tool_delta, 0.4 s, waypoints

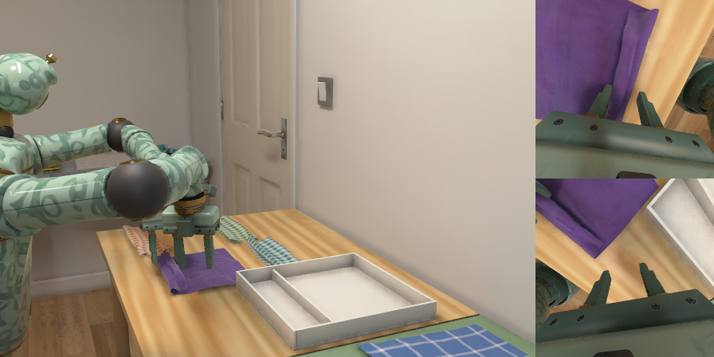R -156 428 1141, 5 99 10, 98 -3 -20, 51. L -251 476 1305, 3 99 -10, -92 -2 -40, 45. Base. Camera 521, 0 21 98, 100 1 0

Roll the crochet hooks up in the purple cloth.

R500500500 L498500529 B500500500
